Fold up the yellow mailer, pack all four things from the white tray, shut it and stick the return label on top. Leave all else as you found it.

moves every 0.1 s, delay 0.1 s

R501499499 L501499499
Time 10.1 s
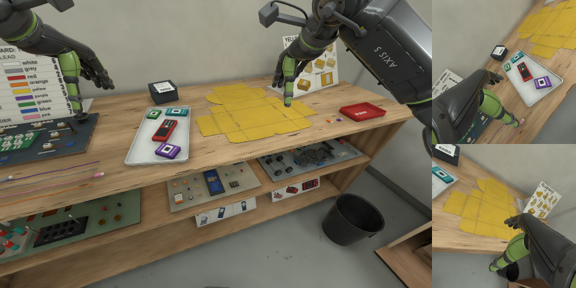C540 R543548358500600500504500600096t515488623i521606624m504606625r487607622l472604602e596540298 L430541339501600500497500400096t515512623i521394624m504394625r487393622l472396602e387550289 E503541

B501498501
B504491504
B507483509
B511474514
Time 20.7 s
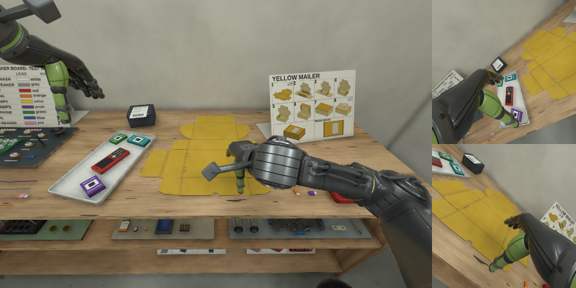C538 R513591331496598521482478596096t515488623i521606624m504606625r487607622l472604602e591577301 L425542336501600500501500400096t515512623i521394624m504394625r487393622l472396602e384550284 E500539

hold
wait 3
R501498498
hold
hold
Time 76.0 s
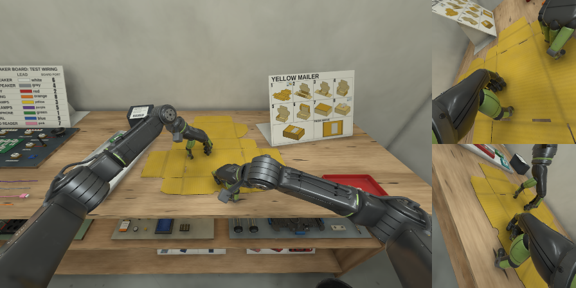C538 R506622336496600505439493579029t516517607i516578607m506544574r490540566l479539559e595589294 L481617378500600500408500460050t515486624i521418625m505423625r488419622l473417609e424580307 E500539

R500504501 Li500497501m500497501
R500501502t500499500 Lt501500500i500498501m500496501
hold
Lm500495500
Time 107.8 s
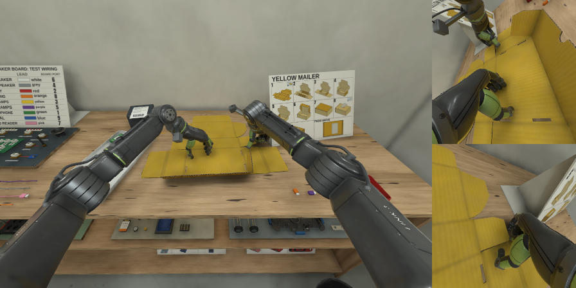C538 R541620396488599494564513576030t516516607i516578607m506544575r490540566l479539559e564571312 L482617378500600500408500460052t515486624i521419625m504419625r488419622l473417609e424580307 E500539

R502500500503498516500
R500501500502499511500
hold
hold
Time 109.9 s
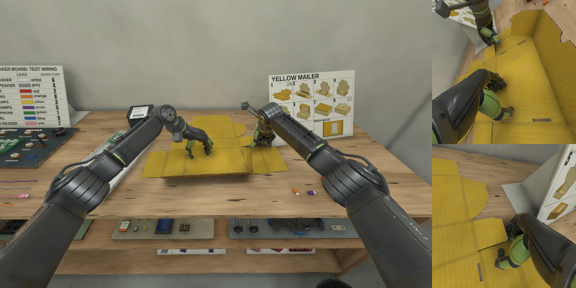C538 R541621396469595497559521578029t516516607i516577607m506544575r490540566l479539559e574576309 L481617379500600500408500460052t515487624i521420625m504419625r488419622l473417609e424580307 E500539

R498501500
R496502500
R494502501
R493502501i500500501
R494502500
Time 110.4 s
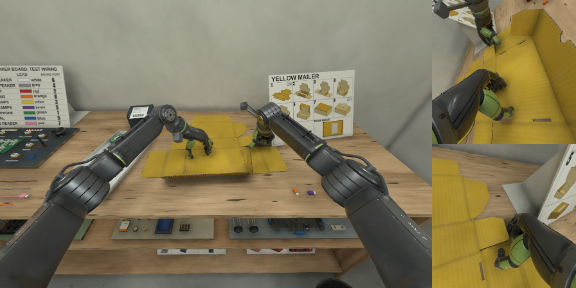C538 R540621396470595497559521578030t516516607i516578607m506544575r490540566l479539559e573576309 L481617379500600500408500460052t515487624i521420625m504419625r488419622l473417609e424580307 E500539

R495502500 Li501500501
R495502500
R496502501
R497502501 Lm499499502
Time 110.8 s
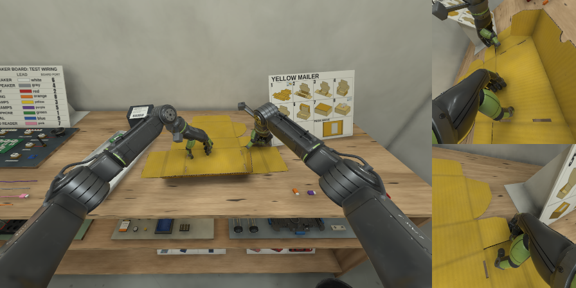C538 R538621396470595497559521578030t516516607i516578608m506544575r490540566l479539559e572576310 L481617379500600500408500460052t515487624i521420625m504420625r488419622l473417609e424580307 E500539

hold
Rm500500499
Li501499501
hold
R496502500498500497500
R494501500497501492500 Lm500498501
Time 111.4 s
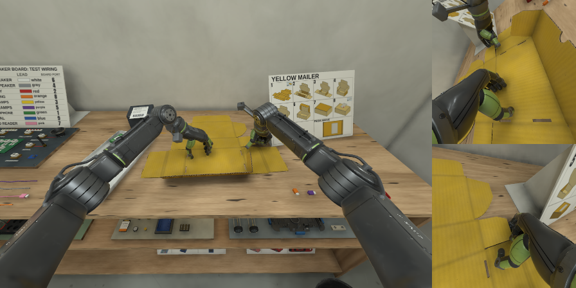C538 R537621396470595497560521577030t516516607i516578608m506544574r490540566l479539559e572576310 L481617379500600501408501460052t515487624i521420626m504420626r488419622l473417609e423580307 E500539

R493499501496501490500m500500501
R493498501496501490500 Li501498500
R493495501496501490500i500499499
R493491501497501492500i500498499m500499500
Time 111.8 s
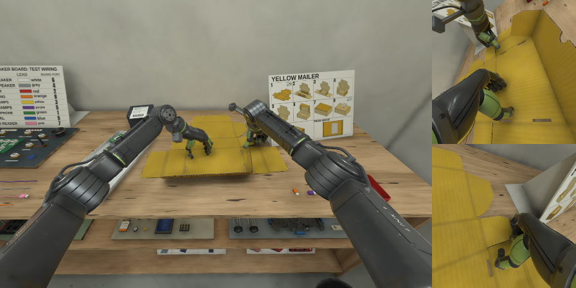C538 R536620395484598492564516575031t516516607i516579608m506544575r490540566l479539559e563572312 L481617378500600500408500460052t515487624i521420626m504420625r488419622l473417609e423580307 E500539

R489483500498495495500
R484476499499488497500i500497499
R478477497500484499500
R474482496500482500500
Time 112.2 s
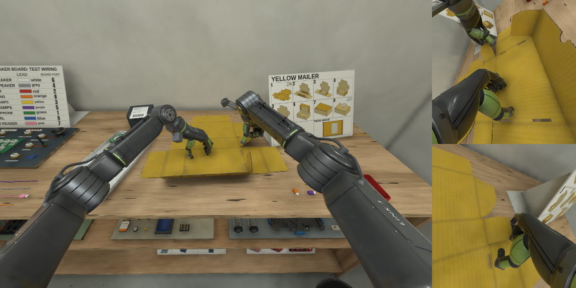C538 R532612395492599489557514581030t516516607i515580608m506543573r490540566l479539559e558567313 L481617379500600500408500460052t515487624i521420625m504420625r488419622l473417609e423580307 E500539

R470490495500481500500i501496498
R467498495500481500500i500496499
R470506497500482501500i500497499
R474512498500483501500m500501500
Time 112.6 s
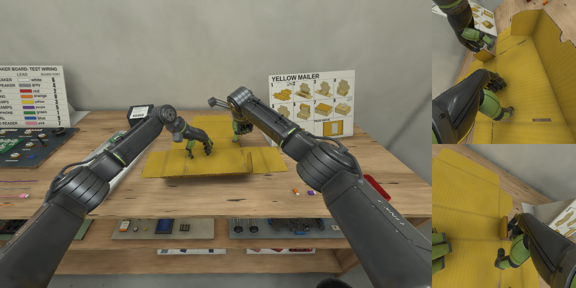C538 R519608392496599487533513594029t516516607i516577607m506543574r490540566l479539559e558567313 L481617378500600500408500460052t515486624i521419625m504419625r488419622l473417609e424580307 E500539

R478517499500486500500
R482520499500490500500
R488520500500495500500i500501501e494506499 Lt501499501
R492516501
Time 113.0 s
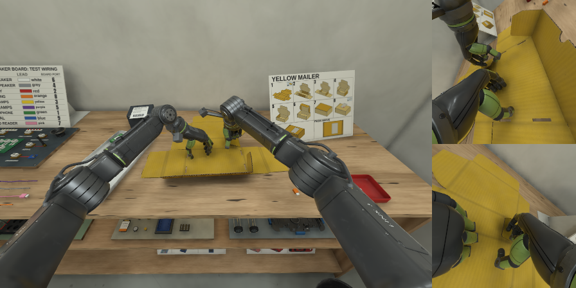C538 R511616391498599486515514598028t516516607i516575606m506544574r490540566l479539559e554570313 L481617378500600500408500460052t515486624i521419625m504419625r488419622l473417609e424580307 E500539

R496509502
R499505501i499502501
Lt501500500m500499501
Ri499504502
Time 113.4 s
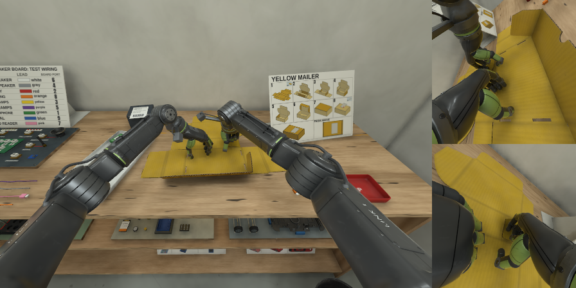C538 R509619392498599487515513598028t516516607i516575606m506544574r490540566l479539559e552571313 L481617379499600500408500460052t515486625i521419625m504419625r488419622l473417609e424580307 E500539

R500503501 Lm500500501
R507489501499501500500i499504502 Li501499501
R517469503499502500500i499505502
R527461503499506500500 Lt501500500
R530464500499511500500i500500499 Li501499501
